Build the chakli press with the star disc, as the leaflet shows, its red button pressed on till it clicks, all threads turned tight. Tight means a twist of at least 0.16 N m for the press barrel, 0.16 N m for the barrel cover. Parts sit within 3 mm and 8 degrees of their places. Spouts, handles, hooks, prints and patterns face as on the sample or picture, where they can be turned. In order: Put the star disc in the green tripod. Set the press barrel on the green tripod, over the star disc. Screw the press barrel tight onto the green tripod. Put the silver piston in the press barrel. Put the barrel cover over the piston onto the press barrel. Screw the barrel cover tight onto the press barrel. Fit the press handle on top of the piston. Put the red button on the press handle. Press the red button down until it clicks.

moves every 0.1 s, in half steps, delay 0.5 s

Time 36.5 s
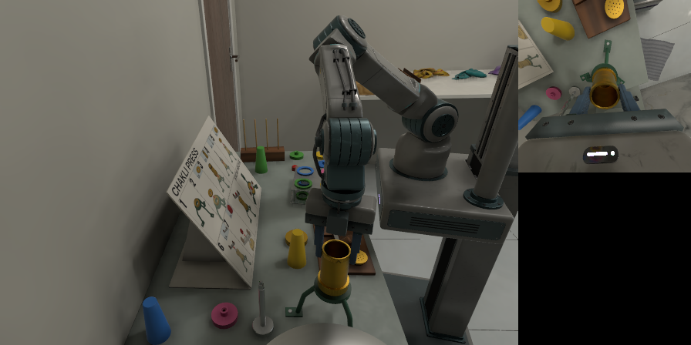C530 R538610365501600499593499463050e551530451

R500500502500612498500
R500500502500612498500
R500500502500612496500
R500500504500612498500
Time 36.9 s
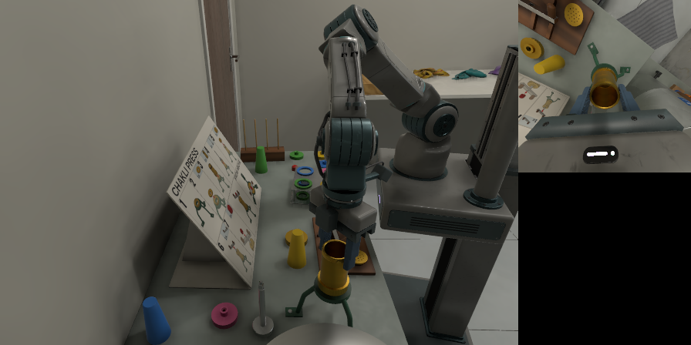C530 R538610365500600499547499411050e556525448

R500500504500612498500
R500500504500612498500
R500500506502612498500
R500500506502612498500
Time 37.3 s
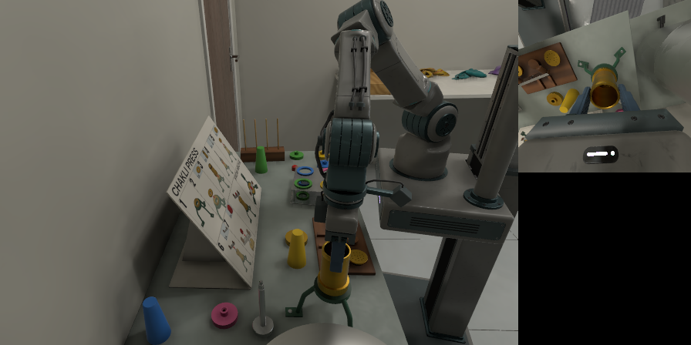C530 R539610365500600499466499406050e562520445

R500500506502612498500
R500500506502610498500
R500500506502610496500
R500500506502612496500
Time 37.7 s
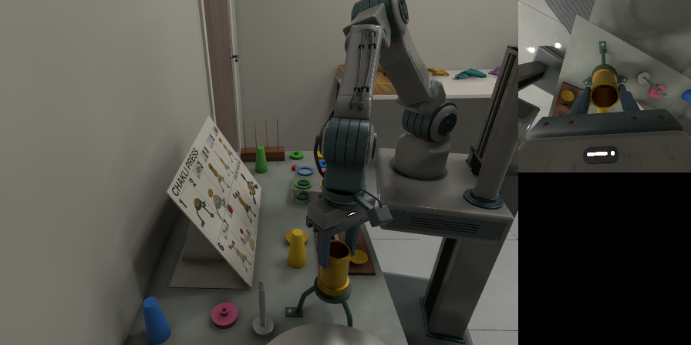C530 R538610364501600498407500462050e568517441

R500500506502612496500
R500500506500612496500
R502500506500612496500
R502500506500612496500
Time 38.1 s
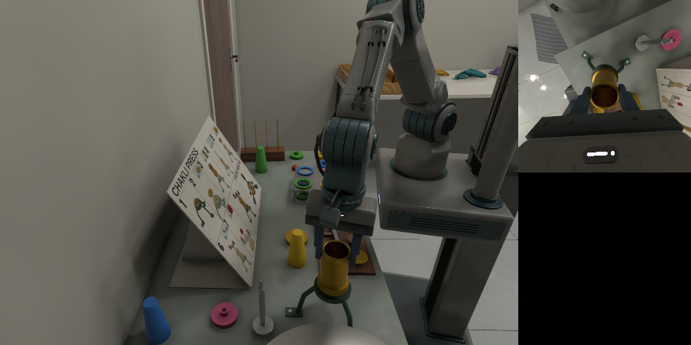C530 R538610364500600498410500543050e574515437

R502500506498612496500
R502500506498612496500
R500500504498612496500
R500500504498612498500
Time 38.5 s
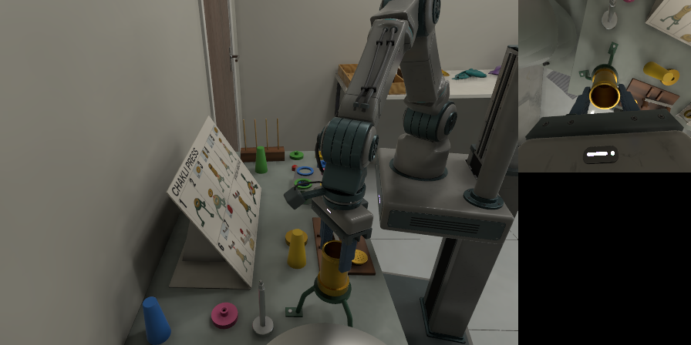C530 R538610364499600499471500596050e579513433

R500500504498612498500
R500500504498612498500
R500500504500612498500
R500498504500610498500
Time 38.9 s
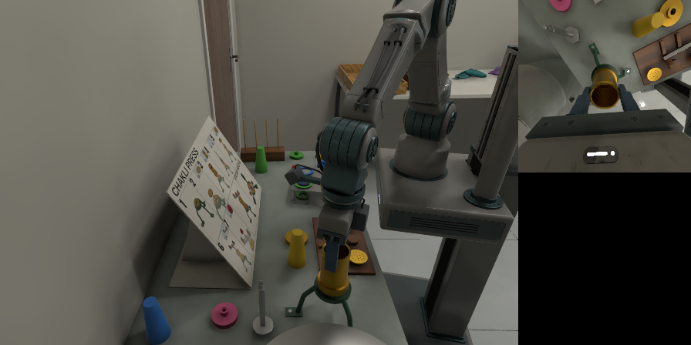C530 R538610365500600500552500586050e584513429

R500498504500600498500
R498498504500584498500
R498498504500550498500
hold
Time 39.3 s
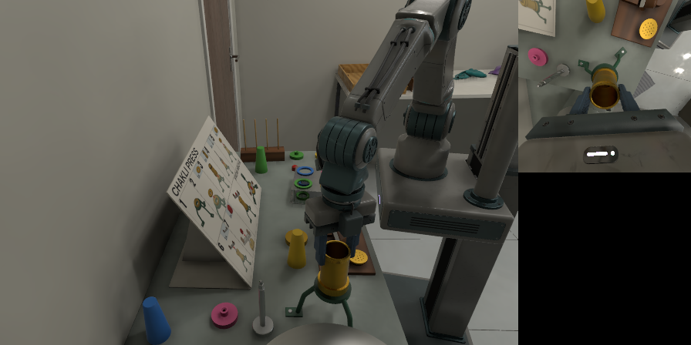C530 R538611365501600499598500519050e589513425

hold
hold
R498498504500496498514
R498498504500488498500
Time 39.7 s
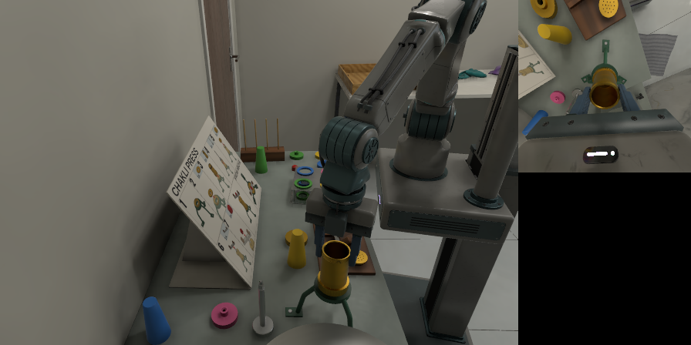C530 R539611365500600499588499453050e594513422

R498498504500460498500
R500500500500430500500
R502502500498408500500
R500500500500396500500
R500500500500390500500
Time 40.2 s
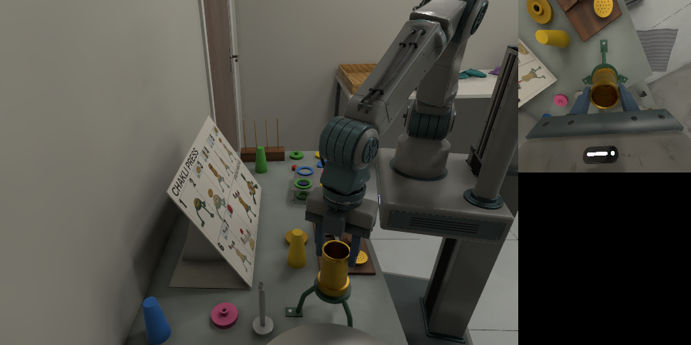C530 R538611365500600499587500451058e594513422

R500500500500388500500
R500500500498388500500
R500498500498388500500
R500500500500388502500
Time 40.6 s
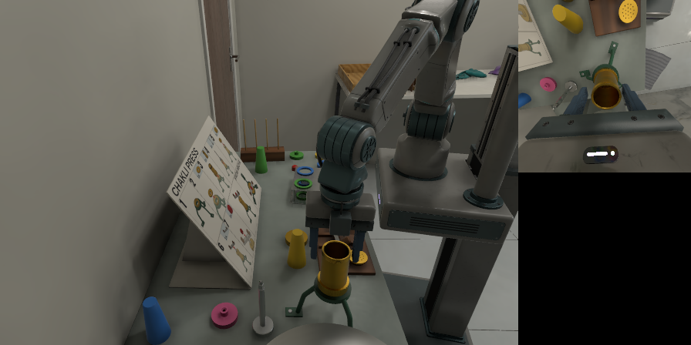C530 R538611365501600499600499495064e591513424

R500500500500388502500
R500500500500388500500
R500500500500388500500
R502500500500390500500
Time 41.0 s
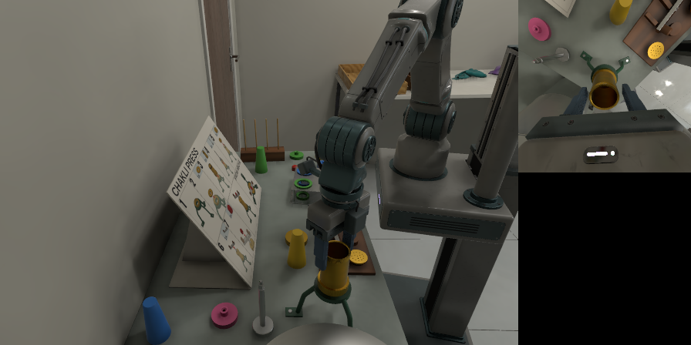C530 R538611365501600499571500570064e586513428

R502500500500390500500
R500500500500388500500
R500500500498388502500
R502500500498388502500
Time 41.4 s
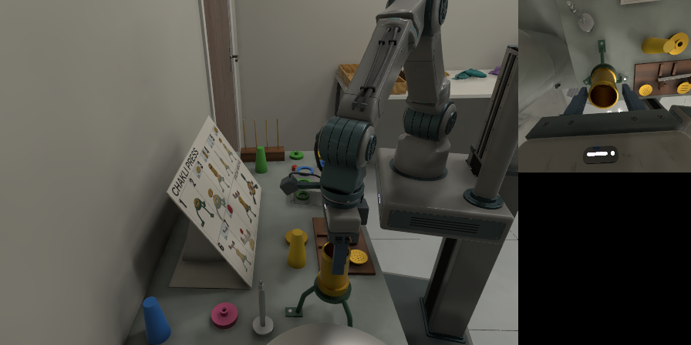C530 R538610365501600499495501600064e581513432

R502500500500388500500
R500500500500388500500e466514520
R500500500500390500500
R502500502500390502500
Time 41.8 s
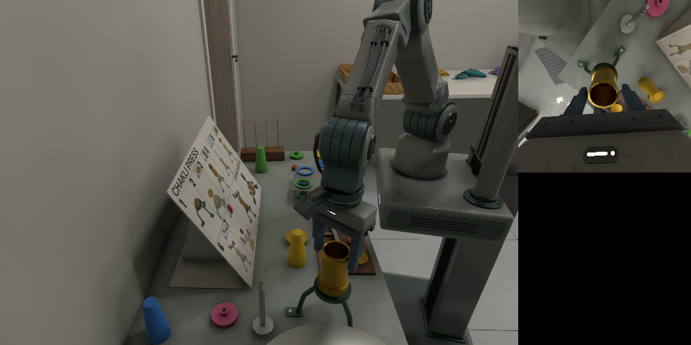C530 R538610365501600500423501564064e576514435

R502500500500388502500
R502500500498388500500
R500500500498388500500
R500500502500388500500
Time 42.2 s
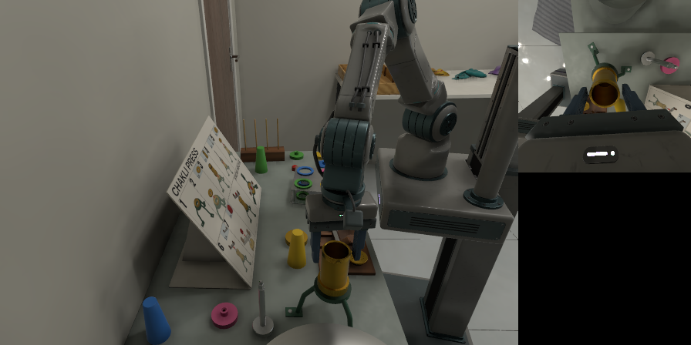C530 R538611365501600499401501485064e570516440

R500500500500390502500
R500500500498390502500
R500500502500388500500
R500500502500388500500
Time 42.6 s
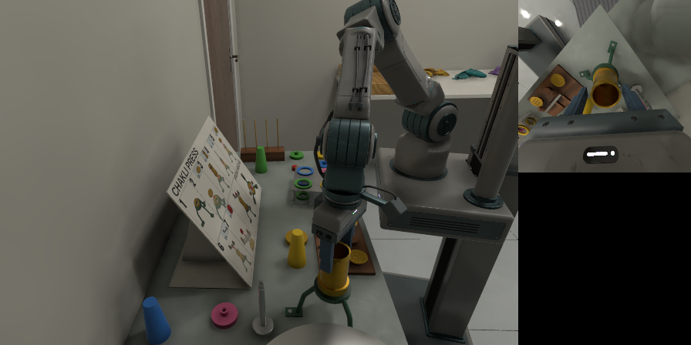C530 R538611365501600499444500417064e564519444

R500500500500390502500
R500500500498400502500e472528516
R500498500498418500460
R498500502500454500460
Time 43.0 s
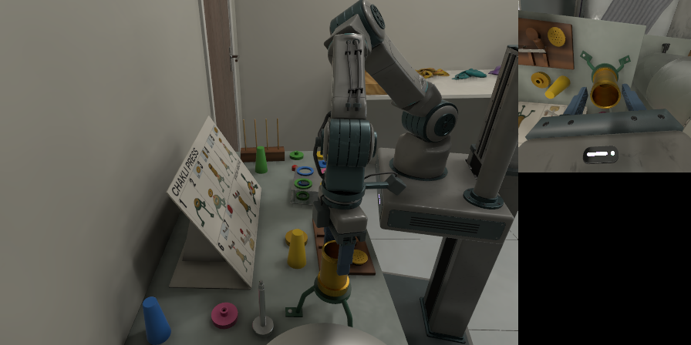C530 R538611365501600499524499403064e558523447

R500500500500492500460
R500500500500530500490
R500500500500560500490
R500500500500586498490
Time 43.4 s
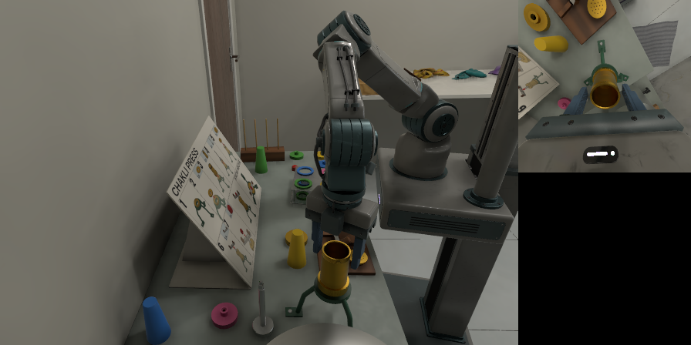C530 R538610365500600499586499450064e552529450

R500500500502604498500
R500500502500610498500
R498500502500612498500
R498500502500612498500
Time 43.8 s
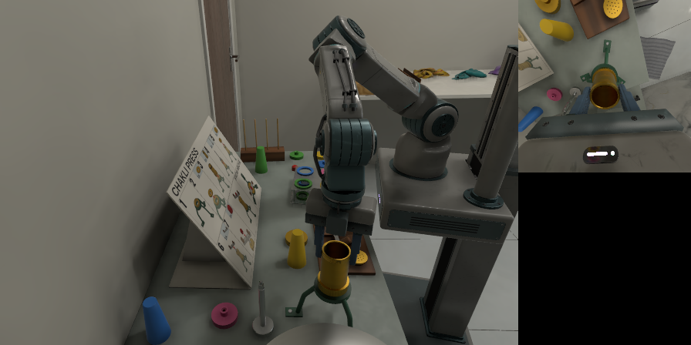C530 R538610365501600499591499459050e551530451

R498500502500612498500
R498500504500612498500
R498500504500612498500
R498500506500612500500
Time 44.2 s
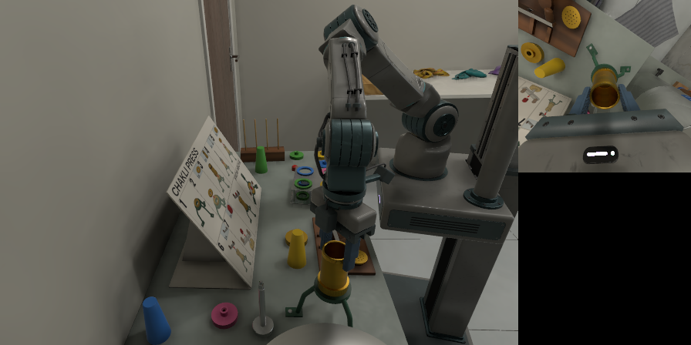C530 R539611365500600499542499409051e557524448

R498500506502612500500
R498500508502612498500
R498500508502612498500
R500500508502612498500
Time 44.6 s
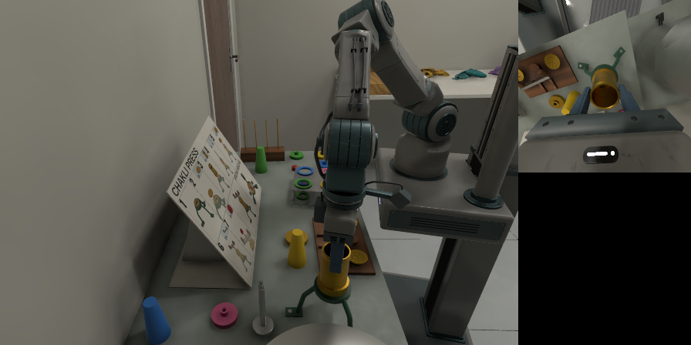C530 R539611364501600499461499408051e563520444

R500500508502612498500
R500500508502612496500
R500500508502612496500
R500500508502612496500
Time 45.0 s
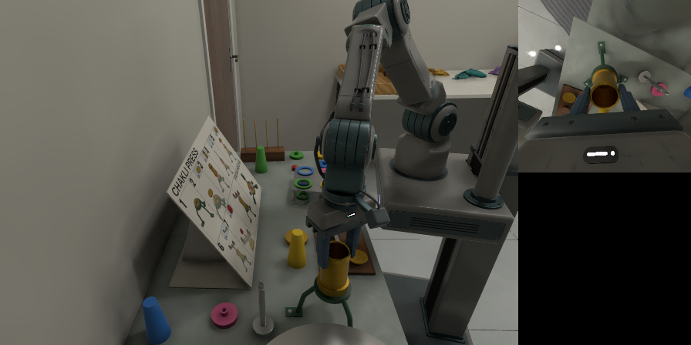C530 R538611364501600498406500467051e569516440

R502500508502612496500e514498488
R502500508500612496500e514498488
R502500508500612496500
R502500506500612496500
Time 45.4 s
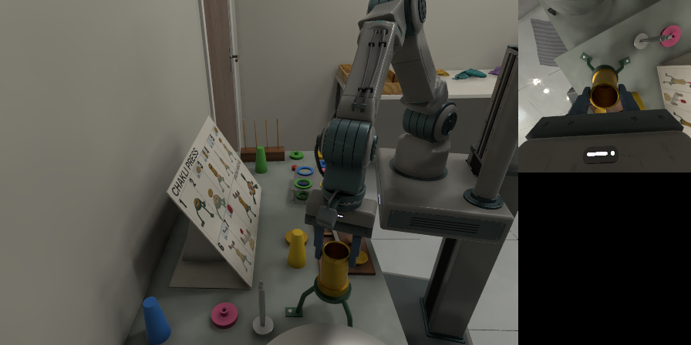C530 R538611364499600498412500548051e575514436

R502500506498610496500
R502500506498610498500
R500500506500612498500
R500500506500612498500
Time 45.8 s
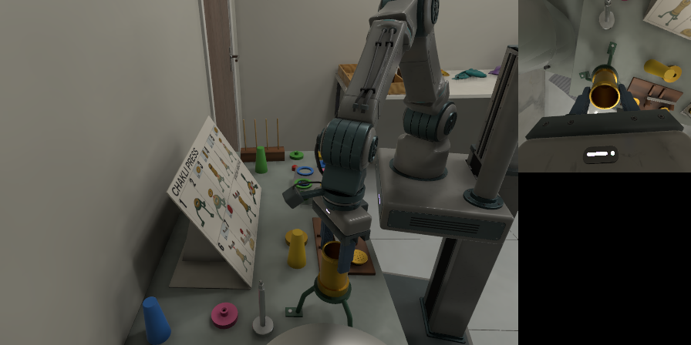C530 R538611364499600499477500597051e580513433

R500500504500610498500
R500498504500600498500
R500498504500590498500
R498498504500580498500
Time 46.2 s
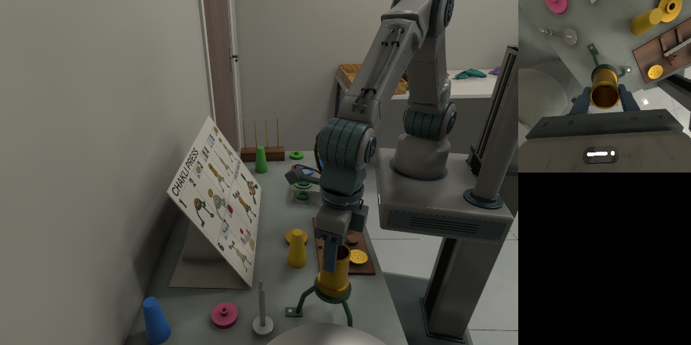C530 R538611365500600499556500583051e584513429

R498498504502572498500
R498498504502566498500
R498500502500558498500
R496500502500538500500
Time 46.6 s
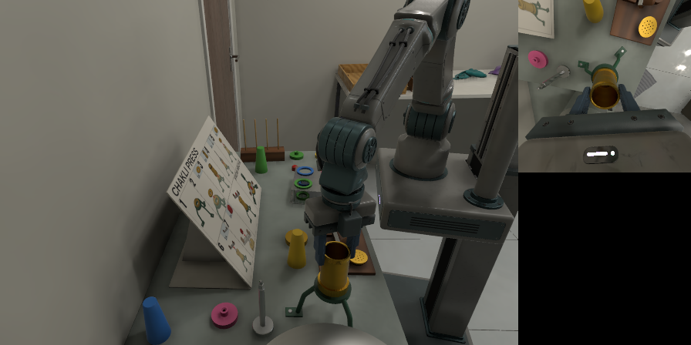C530 R538611365500600499599500510051e590513425

R496500502500516498500
hold
hold
R496500502500498500514
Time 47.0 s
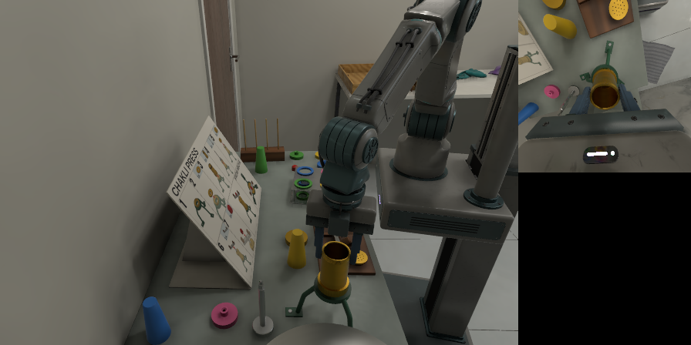C530 R539611365500600499594499467051e592513423

R496500502500492500500
R496500502500476500500
R500500500500462498500
R502500500500454500500
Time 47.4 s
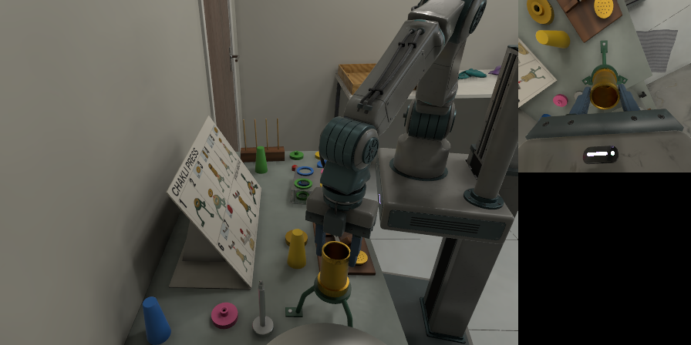C530 R539611365500600499587499451050e594513422

R500500500500456500460
R502500500500476500460
R500500500500498500460
R496500502500522500490
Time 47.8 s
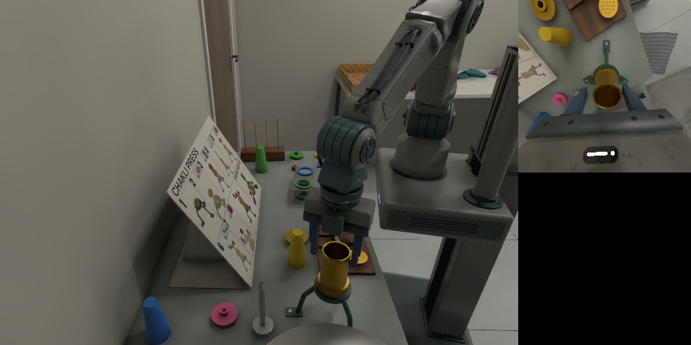C530 R538611366500600499591499458064e593513423

R496500502500538500490
R498500502500540500490
R498500500500536498500
R496500500500532498500
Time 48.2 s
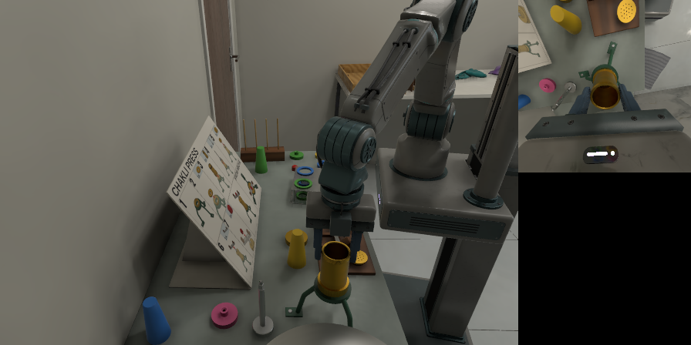C530 R539611365501600499599499485050e591513424

R496500502500526498500
R496500504500518498500
hold
hold
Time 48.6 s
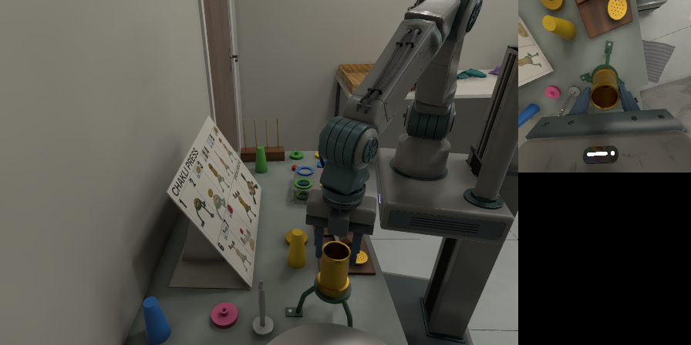C530 R539611365500600499594500467051e593513423

R494500502500504500514
hold
R496500502
hold
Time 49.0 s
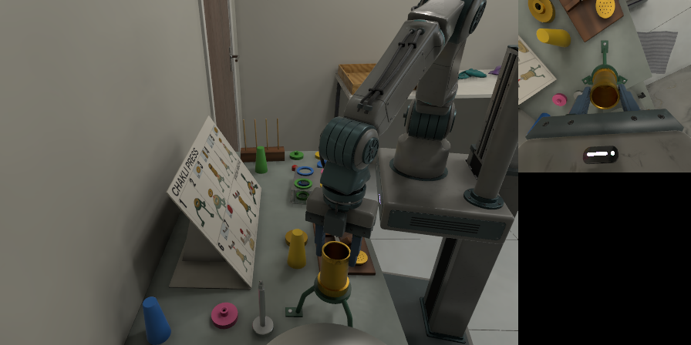C530 R539611365500600500588499453050e593513422

R504494498
R502472500
R498444498500496500466
R484426496500476500500
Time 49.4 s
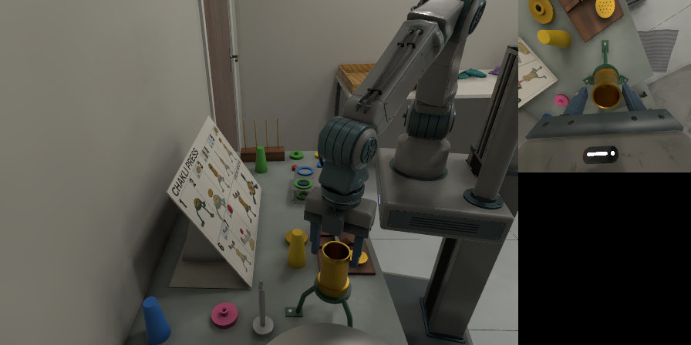C530 R538611366500600500587500451064e593513422

R466428492500452500500
R436458487500426500500
R416494483500410500500
R406524479502402500500
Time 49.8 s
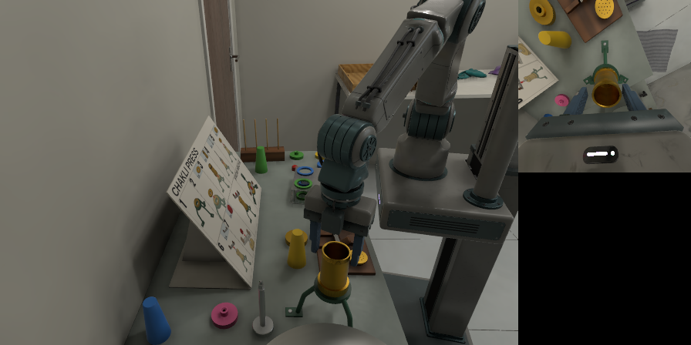C530 R538609365501600500587499451064e594513423

R408540479500400500500
R414550481500400500500
R422552483500404500500
R444548487500420500500
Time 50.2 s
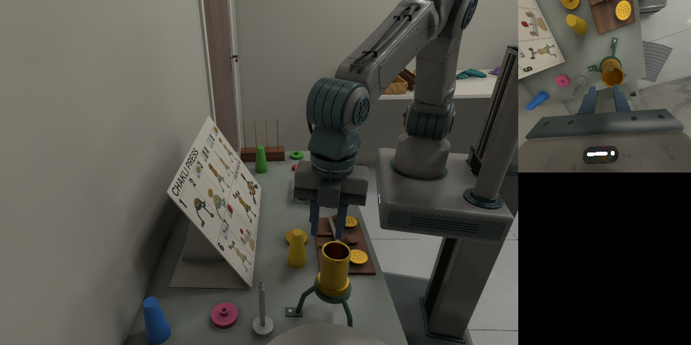C530 R531595363500600499598500482030e590513425

R466542492498442502500
R486522496498470502500
hold
R500500500
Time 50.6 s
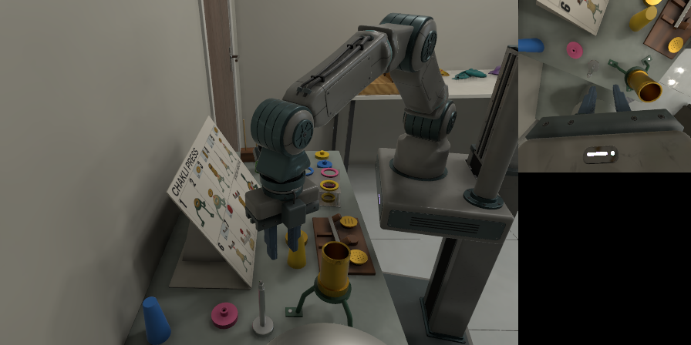C530 R511602359501600500585499553030e572528420

R502500502500500500500
hold
R500504500
R502526500500502500500
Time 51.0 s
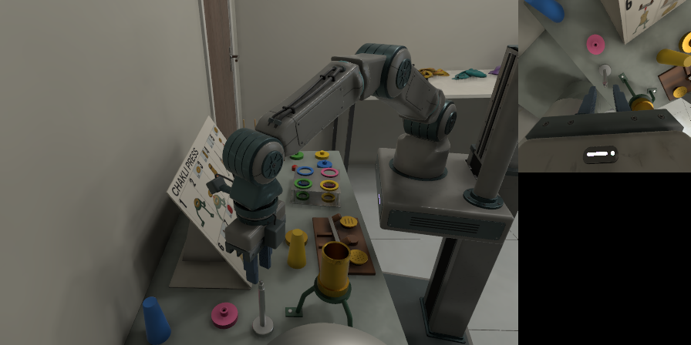C530 R503611357500600500554500584030e564538418

R506550502
R506554502500502500500
R502546502
R500532500
R500520500
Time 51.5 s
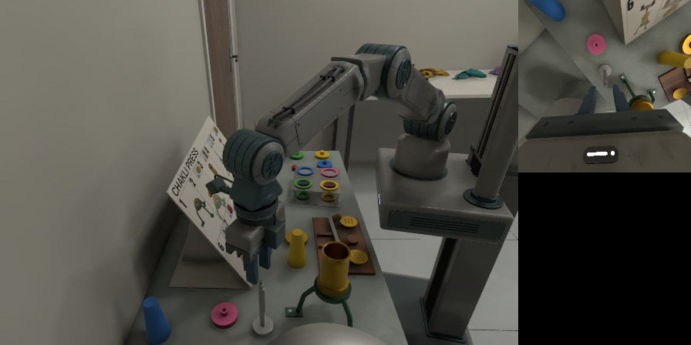C530 R503611357500600500553500585030e564538419

hold
R500502502500500500470
R500500500500498500500
R500500500500494500500
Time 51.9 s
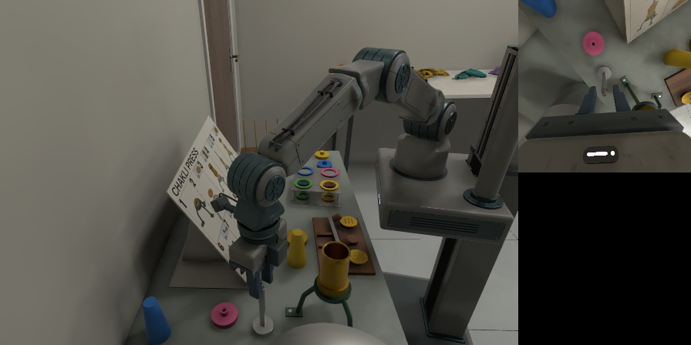C530 R504622357500600500555500584030e563540418

hold
hold
hold
hold
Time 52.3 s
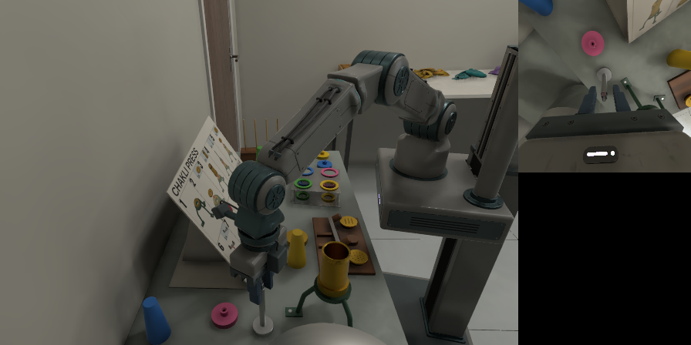C530 R504624357500600500555500584019e563541417

R500474500500494500500
R502446500500484500500
R504414502500460500500
R508394502500434500500
R514386502500416500500
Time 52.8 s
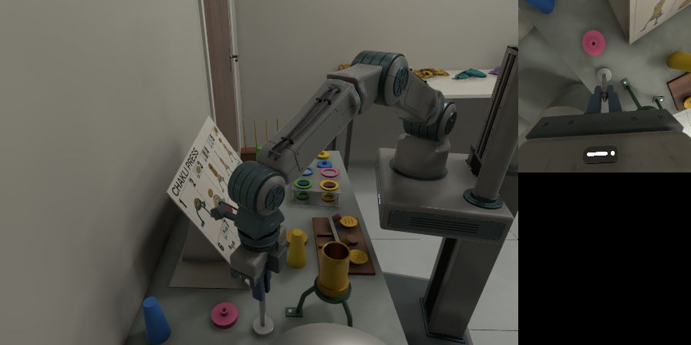C530 R504624357500600500552500585011e563541417

R522386504500408500500
R532390508500404500500
R544398511500402500500
R566414515500404500500
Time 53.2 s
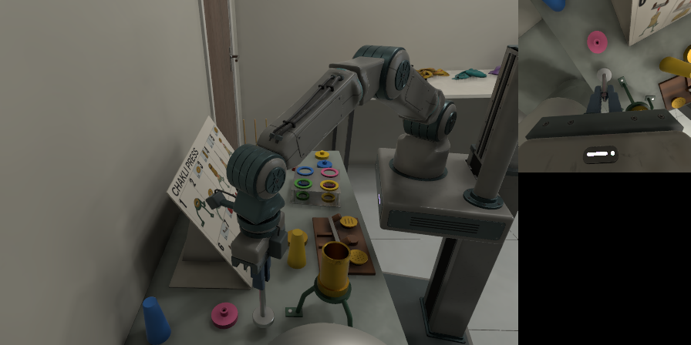C530 R504614357500600500539500592011e564538419

R584434519500404500500
R598454521500404500500
R600474521500410500500
R582496519502432500500
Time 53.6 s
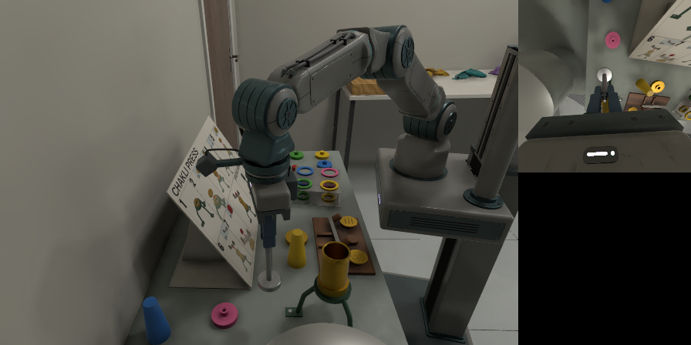C530 R508590358500600500474500597011e567529424

R556512515502454498500
R528514506500478498500
hold
R502498500500500500500
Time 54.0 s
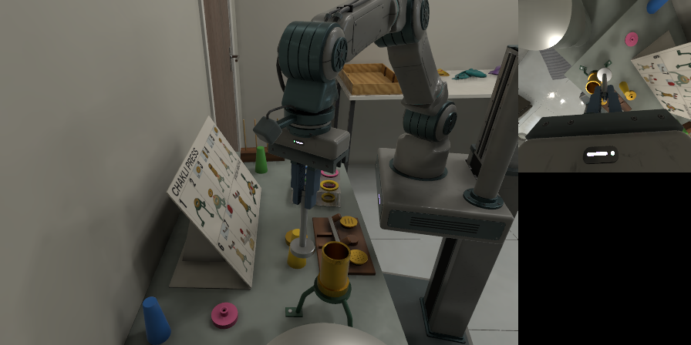C530 R525576362500600500416500555011e576514434

hold
hold
hold
R500508500
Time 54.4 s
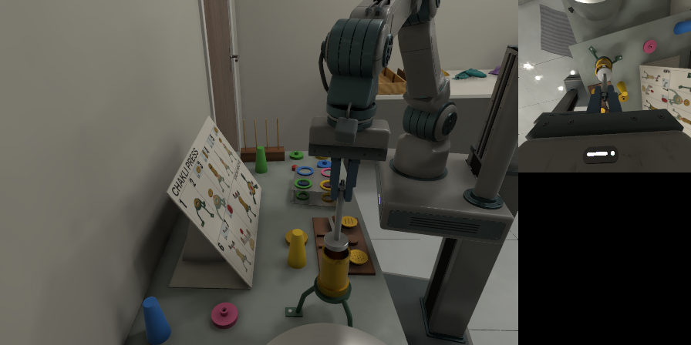C530 R538577365500600500402500521011e582508441

R500518500
R500522500
R500524500
R500540500
